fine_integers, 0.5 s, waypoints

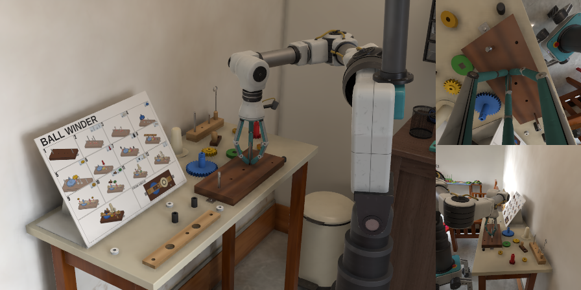R 376 -295 42, 0 0 -100, -20 98 0, 4, tips 0 -7 199, 8 4 200, -8 4 200. Base. Camera 63 1324 869, 23 -88 -43, -97 -25 1
37642,-29507,4244,3153,-31211,-27,378,0,-731,19909,754,420,19971,-782,431,19963,0,0,0

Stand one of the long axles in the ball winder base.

37614,-29490,4049,3285,-31204,-5,83,0,-430,19809,6,237,19742,-108,216,19765,13,-18,2
